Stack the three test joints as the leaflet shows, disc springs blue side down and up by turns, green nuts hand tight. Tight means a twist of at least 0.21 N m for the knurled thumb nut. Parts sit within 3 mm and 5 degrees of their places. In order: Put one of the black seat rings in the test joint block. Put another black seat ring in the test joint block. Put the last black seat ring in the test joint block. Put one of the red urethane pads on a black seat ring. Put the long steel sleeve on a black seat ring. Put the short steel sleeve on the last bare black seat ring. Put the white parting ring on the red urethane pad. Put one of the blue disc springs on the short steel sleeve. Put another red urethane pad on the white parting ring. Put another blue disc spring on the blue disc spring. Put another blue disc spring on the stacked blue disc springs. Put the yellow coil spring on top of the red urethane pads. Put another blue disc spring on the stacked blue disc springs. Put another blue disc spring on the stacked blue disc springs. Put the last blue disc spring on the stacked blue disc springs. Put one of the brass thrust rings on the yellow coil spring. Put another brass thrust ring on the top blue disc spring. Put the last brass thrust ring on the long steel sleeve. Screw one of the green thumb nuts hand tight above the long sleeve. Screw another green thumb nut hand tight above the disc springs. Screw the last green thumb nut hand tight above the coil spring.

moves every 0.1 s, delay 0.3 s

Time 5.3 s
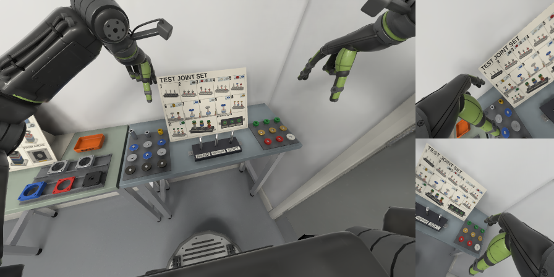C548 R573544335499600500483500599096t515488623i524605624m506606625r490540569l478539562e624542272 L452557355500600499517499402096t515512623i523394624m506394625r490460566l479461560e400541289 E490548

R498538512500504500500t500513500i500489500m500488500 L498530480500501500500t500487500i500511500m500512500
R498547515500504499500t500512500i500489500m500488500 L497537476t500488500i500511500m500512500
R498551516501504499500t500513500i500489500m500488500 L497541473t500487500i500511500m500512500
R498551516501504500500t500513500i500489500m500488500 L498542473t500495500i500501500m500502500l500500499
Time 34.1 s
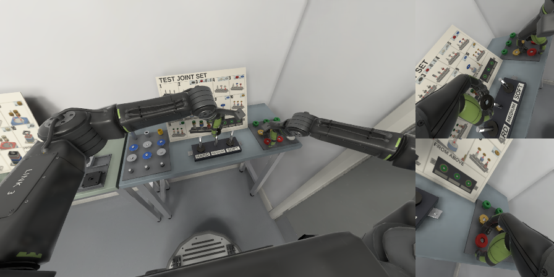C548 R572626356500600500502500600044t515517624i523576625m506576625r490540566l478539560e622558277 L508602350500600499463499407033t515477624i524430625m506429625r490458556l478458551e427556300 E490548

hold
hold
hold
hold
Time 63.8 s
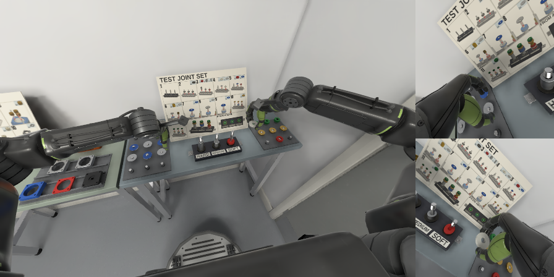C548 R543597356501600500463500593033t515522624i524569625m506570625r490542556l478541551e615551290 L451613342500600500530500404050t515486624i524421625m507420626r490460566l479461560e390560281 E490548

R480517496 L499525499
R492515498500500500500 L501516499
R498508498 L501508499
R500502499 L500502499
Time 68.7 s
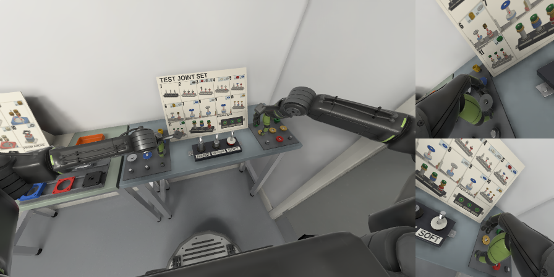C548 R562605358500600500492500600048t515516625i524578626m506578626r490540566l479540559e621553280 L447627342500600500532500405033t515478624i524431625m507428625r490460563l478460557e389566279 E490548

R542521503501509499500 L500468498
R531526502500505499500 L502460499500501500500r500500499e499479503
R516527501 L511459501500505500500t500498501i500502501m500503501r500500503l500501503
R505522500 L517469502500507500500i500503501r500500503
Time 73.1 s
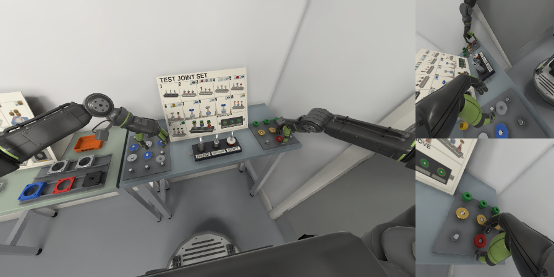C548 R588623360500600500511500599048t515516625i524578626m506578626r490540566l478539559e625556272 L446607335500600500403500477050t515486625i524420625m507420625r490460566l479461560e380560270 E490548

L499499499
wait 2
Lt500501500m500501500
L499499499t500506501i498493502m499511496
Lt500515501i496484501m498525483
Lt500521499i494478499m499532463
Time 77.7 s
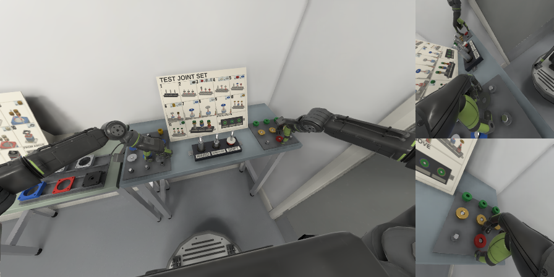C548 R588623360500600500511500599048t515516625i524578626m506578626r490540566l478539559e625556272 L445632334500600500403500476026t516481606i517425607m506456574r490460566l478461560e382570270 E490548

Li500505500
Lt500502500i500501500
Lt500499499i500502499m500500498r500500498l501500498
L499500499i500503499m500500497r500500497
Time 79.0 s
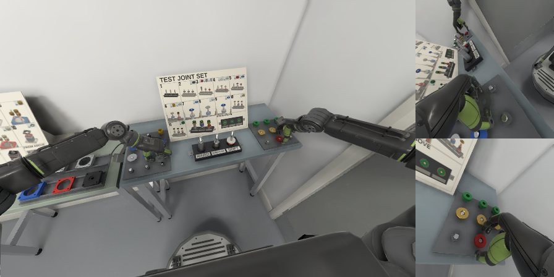C548 R588623360500600500511500599048t515516625i524578626m506578626r490540566l478539559e625556272 L445632334500600500403500476020t517477606i517430607m506456567r490460559l479461554e382570270 E490548

L500485499m500499499r499499499l500499499
L499478499t500497499i501505499
L499470499
L500464499
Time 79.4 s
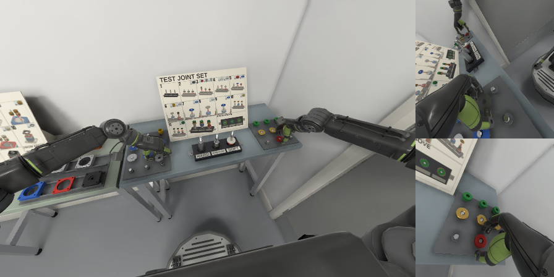C548 R588623360500600500511500599048t515516625i524578626m506578626r490540566l478539559e625556272 L445628334500600500403500476020t517478607i517430607m506456565r490459558l479460553e382569269 E490548

L502462499
L509463501500496500500e500483504
L519468504500489500500e503481508
L529475506500484500500
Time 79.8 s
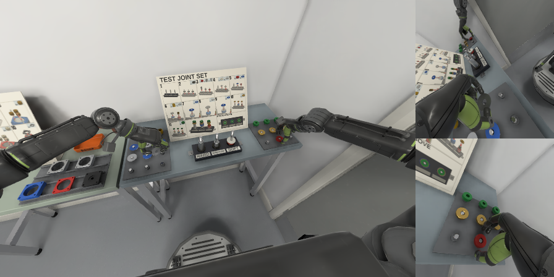C548 R588623360500600500511500599048t515516625i524578626m506578626r490540566l478539559e625556272 L445614334500600500403500476020t517478607i517430608m506455564r490459558l478459552e380563269 E490548

L536484508500482500500
L539489509500482499500
L540492509500482499500
L540493509500482500500
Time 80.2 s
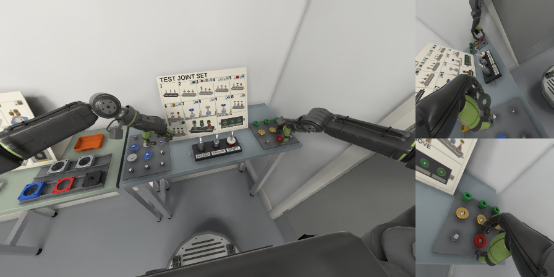C548 R588622360500600500511500599048t515516625i524578626m506578626r490540566l478539559e625556272 L457603337499600500410500457020t517478607i517430608m506455564r490459558l478459552e383556275 E490548

L540494509500482500500e526488524
L540493509501482499500e529488524
L539493509501482499500e533490524
L539493509500482500500
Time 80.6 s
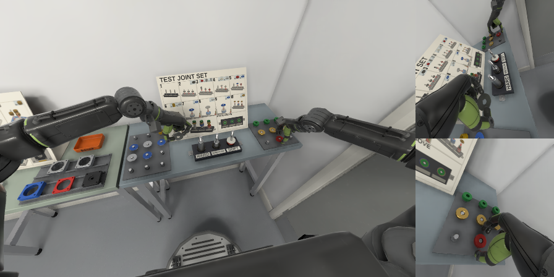C548 R588623360500600500511500599048t515516625i524578626m506578626r490540566l478539559e625556272 L475601342500600499425499434020t517478607i517430608m506455564r490459558l478459552e393552284 E490548

L540492509500482500500
L540494509500482500500
L539495509501482499500
L533500508501486499500
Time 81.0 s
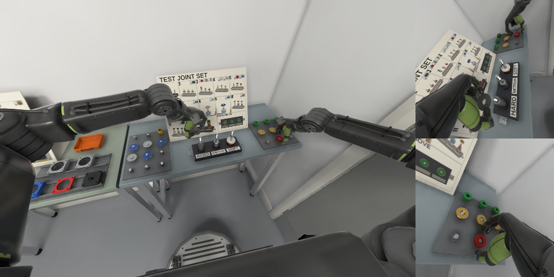C548 R588622360500600500511500599048t515516625i524578626m506578626r490540566l478539559e625556272 L492598346500600500445500417020t517478607i517430608m506455564r490459558l478459552e409548294 E490548

L524510505500491500500e531501509
L514517502500496500500
L505518501
L500515499
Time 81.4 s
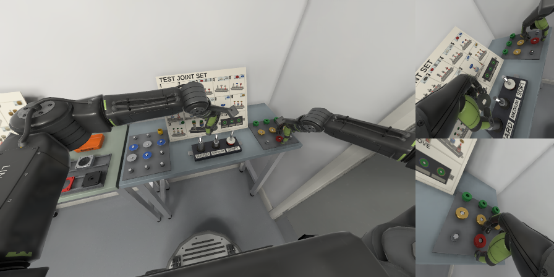C548 R588622360500600500511500599048t515516625i524578626m506578626r490540566l478539559e624556272 L506599350500600499463500407020t517478607i517430608m506455564r490459558l478459552e425548300 E490548

L499510499
L499504499
hold
hold
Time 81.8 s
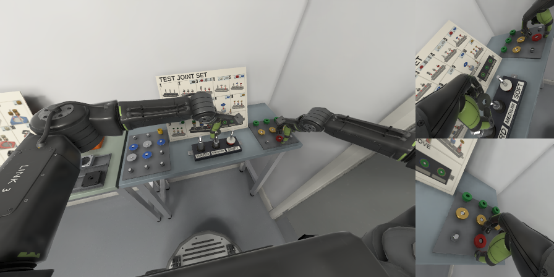C548 R588622360500600500511500599048t515516625i524578626m506578626r490540566l478539559e625556272 L508606350500600500464500407020t517478607i517430608m506455564r490459558l478459552e427551301 E490548

hold
hold
hold
L499498499
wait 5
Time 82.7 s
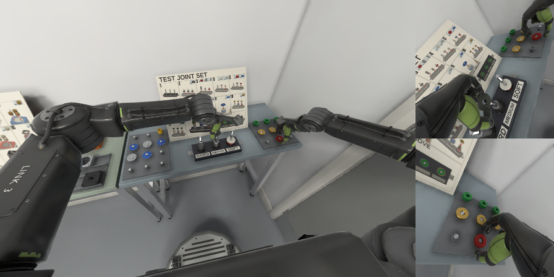C548 R588622360500600500511500599048t515516625i524578626m506578626r490540566l478539559e625556272 L508606351500600500464500407020t517478607i517430608m506455564r490459558l478459552e427551301 E490548

hold
L501498499
L502497500
L502498500
L500501499
L499503498
L499505498
L499507499
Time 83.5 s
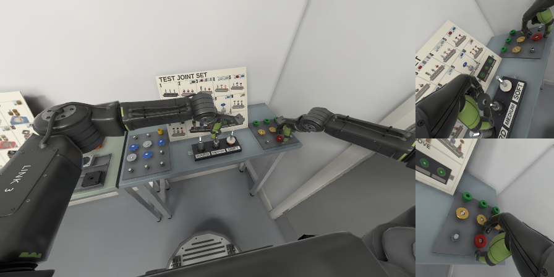C548 R588622360500600500511500599048t515516625i524578626m506578626r490540566l478539559e624556272 L509606351500600500464500407020t517478607i517430608m506455564r490459558l478459552e427551301 E490548

L500509499
L500510499
L499509499
L499505499
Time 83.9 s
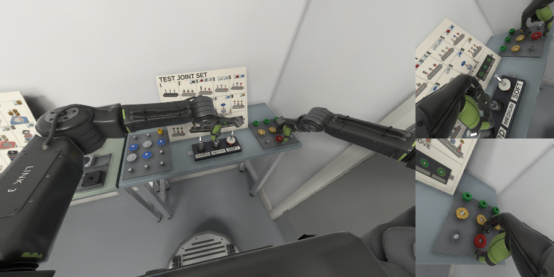C548 R588622360500600500511500599048t515516625i524578626m506578626r490540566l478539559e625556272 L509609351500600500464500407020t517478607i517430608m506455564r490459558l478459552e427553301 E490548

hold
hold
L499499499i500504499r500499500
L499500499t500499500i500501500
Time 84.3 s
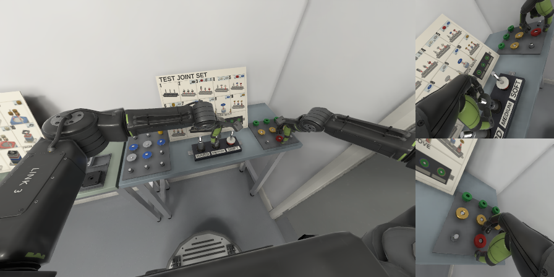C548 R588622360500600500511500599048t515516625i524578626m506578626r490540566l478539559e625556272 L509612351500600500464500407020t517478607i517430608m506455564r490459558l478459552e428555301 E490548

Lt500501500i500499500r500501500
L499497499t500504500i500497500r500501500
L499490499t498506500i500495499
L499482499t499508501i499491501m500501504r500500503l500501503
L499475499t499505501i499493501m500500506r500501504e501485501
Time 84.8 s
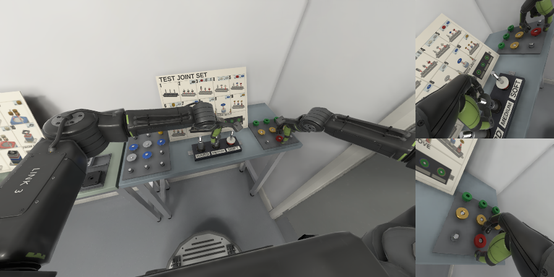C548 R588622360500600500511500599048t515516625i524578626m506578626r490540566l478539559e625556272 L509612351500600500464500407021t517478607i517429608m506455564r490459558l478459552e428555301 E490548

L498470498500499500500t500502501m500500506e500481500
L490470499500497500500m500500506r500500502l501502503
L481477500500494500500r500500502l501502503
L471487502500488500500r500500502
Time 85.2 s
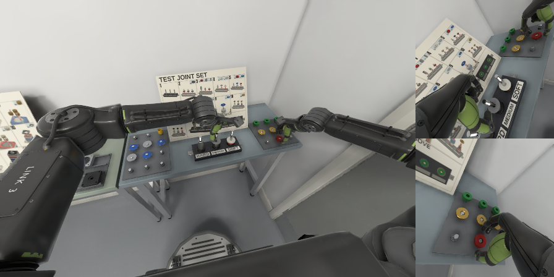C548 R588623360500600500511500599048t515516625i524578626m506578626r490540566l478539559e624556272 L509605351500600500464500407033t515486608i516421609m506456569r490460561l478460555e427550301 E490548

L465496502500484500500m500500501r500500502
L463501502500483500500r500500502l500499501
L463502502500482500500m500500501r500500502e484497494
L463501502500482500500r500500502l500499501e485497494
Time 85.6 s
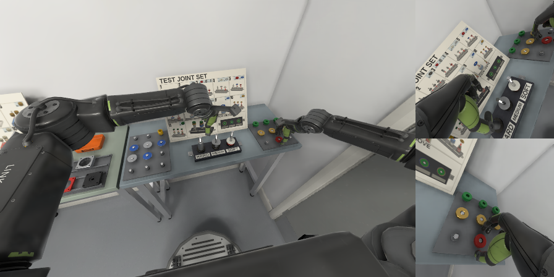C548 R588624360500600500511500599048t515516625i524578626m506578626r490540566l478539559e624556272 L499598352500600500476500403032t515486608i516420609m506456573r490460563l479462558e420548299 E490548

L463500502500482500500l500500501e486497494
L463500502500482500500
L463500502500482501500
L463498502500483501500
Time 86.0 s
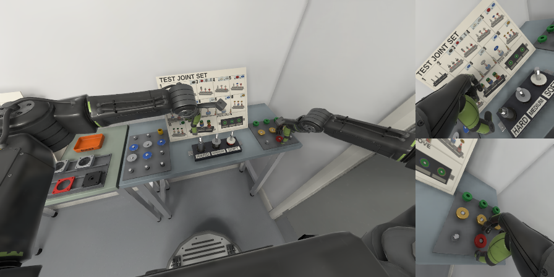C548 R588623360500600500511500599048t515516625i524578626m506578626r490540566l478539559e625556272 L484598353501600500503500400032t515486608i516420609m506456574r490460566l478461559e412546296 E490548

L463497503500483500500
L463497503500482500500
L463497502499482500500e490497494
L463497502499482500500e492496495
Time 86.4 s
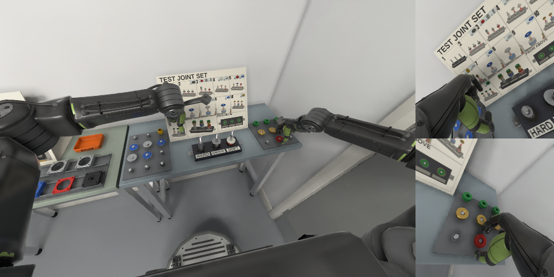C548 R588622360500600500511500599048t515516625i524578626m506578626r490540566l478539559e625556272 L468598354500600501529501404032t515486608i516420609m506456574r490460566l478461559e406546293 E490548

L464498502500483500500e492498495
L467504502500487501500
L472509501500491501500
L482515500
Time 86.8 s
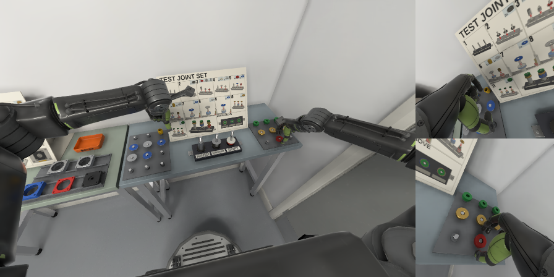C548 R588622360500600500511500599048t515516625i524578626m506578626r490540566l478539559e625556272 L452597356501600500554500416032t515486608i516420609m506456574r490460566l478461559e401545290 E490548

L492518500
L497517499
L499513499
L500507499
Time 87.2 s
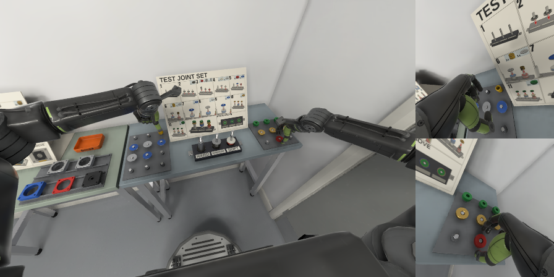C548 R588623360500600500511500599048t515516625i524578626m506578626r490540566l478539559e625556272 L442602357500600500563500422032t515485608i516420609m506456574r490460566l478461559e399548288 E490548

hold
hold
hold
Lt500501501i500499502
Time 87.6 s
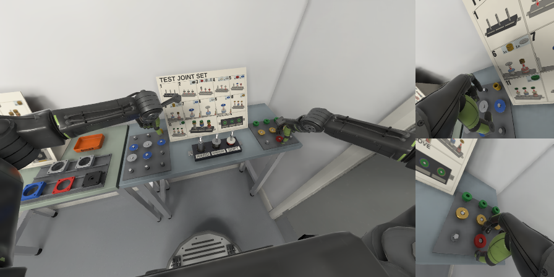C548 R588623360500600500511500599048t515516625i524578626m506578626r490540566l478539559e625556272 L442607357500600500563500422032t515485608i516420609m506456574r490460566l478461559e399550288 E490548

Lt501504508i500494510m500499512
Lt501513514i502484515m499487533
Lt500521514i505480513m499457548
Lt498521507i507483505m500443537
Lt501514501i506492501m501453518
Lt500506499i503496500m501473502
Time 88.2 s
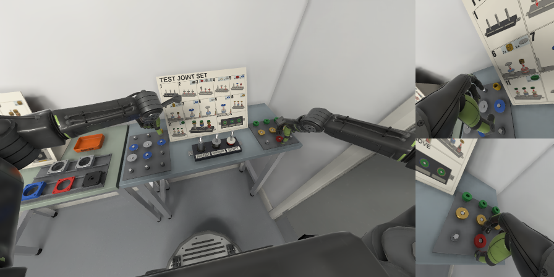C548 R588623360500600500511500599048t515516625i524578626m506578626r490540566l478539559e625556272 L442607357500600500563500422059t516498622i518403624m505444608r490460566l478461559e399550288 E490548

hold
Lt499501500
R499500499t500504499i500498499m500498499
R499502499r500500498l501501499
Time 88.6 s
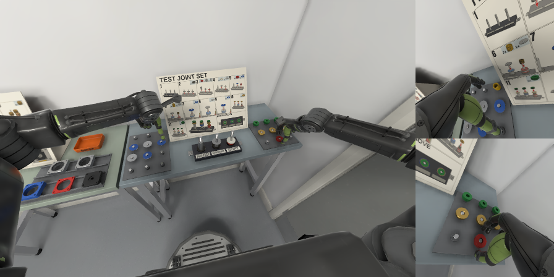C548 R588623360500600500511500599048t515516625i524578626m506578626r490540566l478539559e625556272 L442607357500600500563500422096t516512623i523395625m506395626r490460566l478461559e399550288 E490548

R498503498i500498500r500500499l501500500
R498504498t500499500m500499500r500500501
R499503499l500500501
Rr500500501
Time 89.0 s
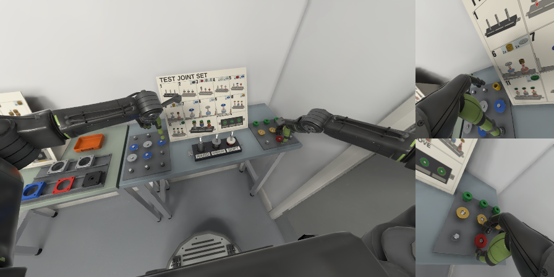C548 R588624360500600500511500599042t515519624i524576625m506577625r490540565l479539559e625556272 L442607357500600500563500422096t515512623i523396625m506393625r490460566l478461559e399550288 E490548

hold
hold
Ri500501500
hold
R498498498
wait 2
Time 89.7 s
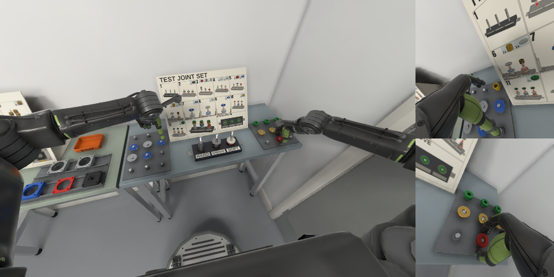C548 R588625360500600500511500599044t515518624i524576626m506576625r490540566l479539560e625557272 L442607357500600500563500422096t515512623i523396625m506393625r490460566l478461559e399550288 E490548

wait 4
R500499500t500504501i500494500m500496501 Lt500486502i501512501m500512500
R501499500
Rt500504500i500494500m500495500 Lt500486501i500511500m500511500
R500499499t500505500i500494500m500494500 Li500508499m500512500
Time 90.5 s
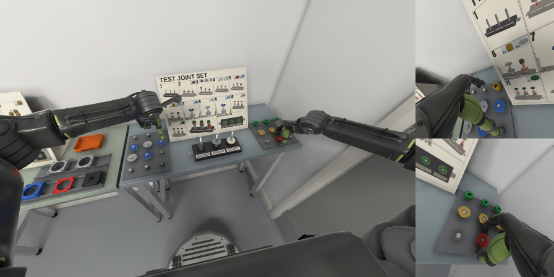C548 R588625360500600500511500599042t515518624i524576626m506575625r490540566l479539560e625557272 L442607357500600500563500422096t515511623i523398625m506396626r490460566l478461559e399550288 E490548

Rt500505500i500494500m500494500 Li500510500m500512500
Ri500494500m500494500 Li500511500m500512500
Rt500500499i500499500m500494500 Lt500499498i500505500m500505500
Rt500506499i499497499m500497499 Lt500492499i500504500m500504500
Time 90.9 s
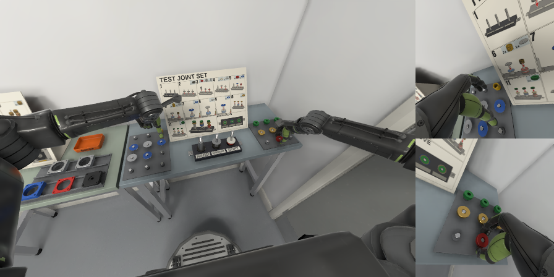C548 R588625360500600500511500599030t515523625i524568626m506568626r490540566l479539560e625557272 L442607357500600500563500422067t515495627i524413625m506413626r490460566l478461559e399550288 E490548

Rt501513497i499495498m500496498r500500497l500500497 Lt499500500i500501500m500501500
Rt501515497i499493498m500496497 Lt500495500i500505499m500505499r500500499l501499499
Rt501512498i499495499r500500497l501500497 Lt500495500i500501500m501501500r500499500l501500500
R499497499r500500497l501501497 Lt500496500r500500501
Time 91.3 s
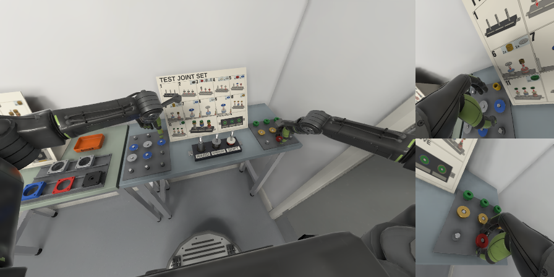C548 R588625360500600500511500599028t515524625i524566625m506566626r490540566l479539559e625557272 L442607357500600500563500422056t515491624i524420626m506419626r490460566l478461559e399550288 E490548

R499487499r500500497 Lt500496500i500498500r500500501l500500501
R499475499t501511497i499494498r500500497l500500498 Li500499500
R498463499r500500497l500500498
R494455498500499500500t501512497l500500498
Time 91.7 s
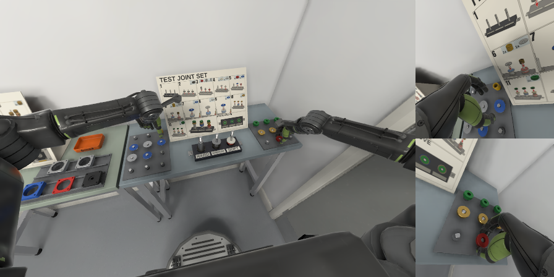C548 R588623360500600500511500599027t515525625i524567626m507567625r490540561l479540555e625556272 L442607357500600500563500422052t515488625i524421625m507421626r490460566l479461559e399550288 E490548

R479458497500493500500m499495498r500501497l500501498
R463467495500488500500t501513497i499493498m499494498l500501498
R452478495500485500500t501514497
R448487494500484500500r499501499l500501499
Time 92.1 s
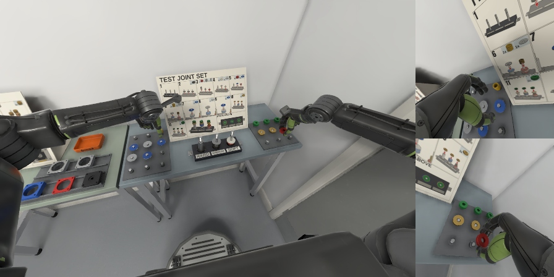C548 R584607360500600500507500600027t515525624i523566625m506567625r490540558l479540553e625554271 L442607357500600500563500422051t515486625i524420625m507420626r490460566l479461560e399550289 E490548

R445491493500484500500e488498524
R445491493500485500500r499502499e485498526 L500501498
R445490493500485500500t501515496m500493498e484497527 L500511498
R446491493499485500500 L499522499
